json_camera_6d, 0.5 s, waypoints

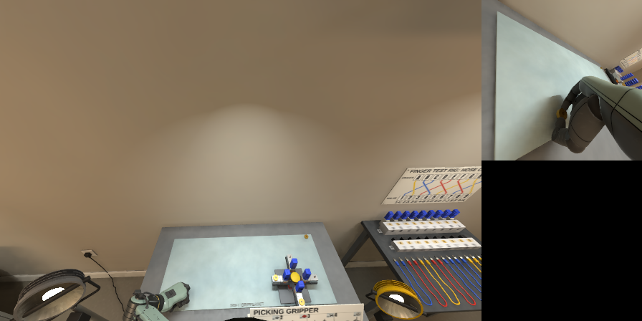R -292 686 844, 10 85 51, 70 -43 57, 8, tips 22 36 128, 24 73 130, 8 53 82, -13 49 73. Base. Camera 1071, 0 -80 -60
{"arm": {"position": [-0.292, 0.686, 0.844], "rotation": [-0.710, -0.302, 0.637, 0.697, -0.429, 0.574], "gripper": 0.008, "thumb": [0.022, 0.036, 0.128], "index": [0.024, 0.073, 0.130], "middle": [0.008, 0.053, 0.082], "ring": [-0.013, 0.049, 0.073]}, "base": [0.000, 0.000, 0.000]}

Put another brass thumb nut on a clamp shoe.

{"arm": {"position": [-0.275, 0.612, 0.797], "rotation": [-0.709, -0.301, 0.637, 0.698, -0.429, 0.573], "gripper": 0.000, "thumb": [0.023, 0.042, 0.126], "index": [0.025, 0.067, 0.127], "middle": [0.008, 0.054, 0.076], "ring": [-0.013, 0.051, 0.068]}, "base": [0.000, 0.000, 0.000]}
